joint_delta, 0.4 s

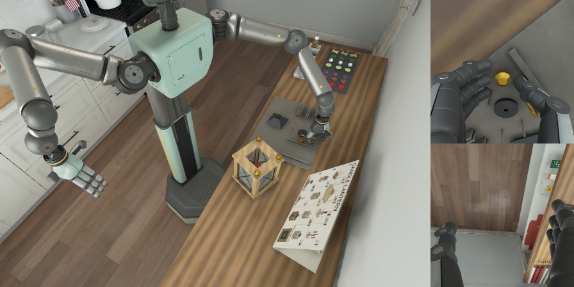R joints 41 138 -50 121 -72 30 67, 201 -593 423, 1 0 -100, 91 41 1, 126, tips 0 -75 145, 23 74 147, 0 74 147, -23 74 147. L joints 85 32 -139 57 -41 21 -170, 608 398 47, 1 0 -100, -45 -89 -1, 29, tips 0 24 145, 23 -22 146, 0 -23 147, -23 -22 146. Torso joints 930. Base. Camera 864 -557 1188, -45 40 -80, 72 69 -6

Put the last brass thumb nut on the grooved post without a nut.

Ri500500500m500500500r500500500 L473487499466515509498499t500500500i500501500m500500499r500500499 B500500500
